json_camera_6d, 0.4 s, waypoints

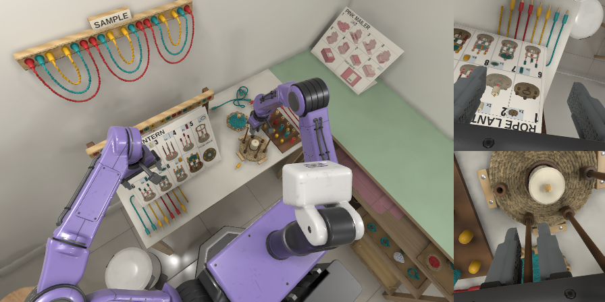R 136 -100 1187, -9 44 89, -81 49 -32, 22. L -259 75 755, -9 44 89, -78 53 -34, 94. Base. Camera 1096, 9 -44 -89
{"right": {"position": [0.136, -0.100, 1.187], "rotation": [0.576, 0.755, -0.314, -0.812, 0.485, -0.324], "gripper": 0.022}, "left": {"position": [-0.259, 0.075, 0.755], "rotation": [0.625, 0.723, -0.295, -0.775, 0.531, -0.341], "gripper": 0.094}, "base": [0.000, 0.000, 0.000]}

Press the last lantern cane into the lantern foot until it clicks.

{"right": {"position": [0.145, -0.139, 1.114], "rotation": [0.576, 0.754, -0.314, -0.812, 0.485, -0.324], "gripper": 0.022}, "left": {"position": [-0.259, 0.075, 0.755], "rotation": [0.625, 0.723, -0.294, -0.775, 0.531, -0.341], "gripper": 0.094}, "base": [0.000, 0.000, 0.000]}
